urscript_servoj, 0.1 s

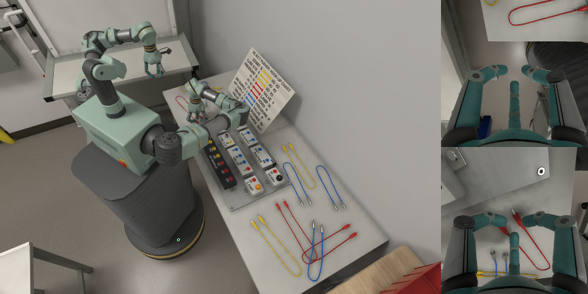R joints 78 17 -91 106 -136 107 133, 428 -18 13, -1 0 -100, -20 98 0, 28, tips 0 -22 133, 19 11 132, -19 11 132. L joints 98 51 -80 114 -125 128 -71, 437 251 205, 0 0 -100, 0 -100 0, 29, tips 0 23 147, 19 -11 147, -19 -11 147. Torso joints 326. Base. Camera -249 -639 1044, 47 32 -82, 57 -82 0
servoj([1.3658, 0.3007, -1.5925, 1.8497, -2.3789, 1.8750, 2.3289]) # right
rq_move(204) # right
set_thumb([0.000, -0.022, 0.133]) # right
set_index([0.019, 0.011, 0.132]) # right
set_middle([-0.019, 0.011, 0.132]) # right
servoj([1.7099, 0.8906, -1.4003, 1.9924, -2.1748, 2.2365, -1.2396]) # left
rq_move(204) # left
set_thumb([0.000, 0.023, 0.147]) # left
set_index([0.019, -0.011, 0.147]) # left
set_middle([-0.019, -0.011, 0.147]) # left
set_torso([0.326])
set_base([0.000, 0.000, 0.0000])

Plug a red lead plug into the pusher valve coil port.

servoj([1.3197, 0.2976, -1.6136, 1.8268, -2.4153, 1.8375, 2.3345]) # right
set_thumb([0.000, -0.023, 0.133]) # right
set_index([0.019, -0.012, 0.147]) # left
set_base([0.000, 0.000, 0.0004])
